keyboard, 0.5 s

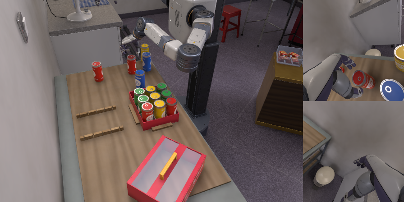R -287 515 1536, 0 100 0, -94 0 -34, 96, tips 15 -12 123, 21 106 124, 4 106 125, -13 107 122, -28 104 102. L -119 681 1193, 0 100 0, 90 0 -43, 64, tips 15 -8 124, 24 -86 126, 6 -86 126, -10 -40 66, -21 -39 60. Camera 1649, 0 66 75, 100 0 0

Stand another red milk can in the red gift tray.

L> f25 w1 x9 thumb 0 -8 0 index 0 3 0 middle 0 5 0 ring 0 0 -1 little 0 0 -1
